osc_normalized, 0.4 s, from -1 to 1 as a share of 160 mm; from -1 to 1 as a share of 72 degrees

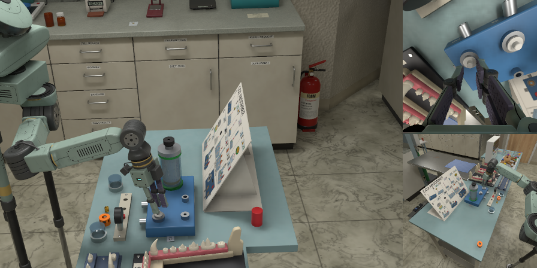R 758 -294 95, 23 -2 -97, 17 99 2, 22. Base. Camera 1231 -1505 1090, -23 83 -50, 97 24 -3

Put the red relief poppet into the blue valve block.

[-0.013, 0.000, 0.277, 0.000, 0.000, 0.000, 0.63, 0.000, 0.000, 0.000]
